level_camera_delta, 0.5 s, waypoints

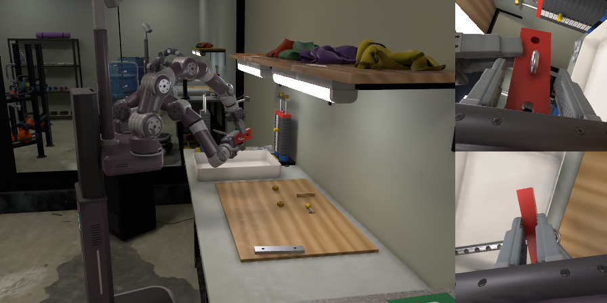R 71 412 1920, 37 90 25, 56 0 -83, 18. L 48 449 1885, 42 -18 89, 17 98 12, 66. Base. Camera 662, 0 26 97, 100 0 0

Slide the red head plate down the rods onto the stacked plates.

R499496499500500501482 L501501500500500500445 B500500500
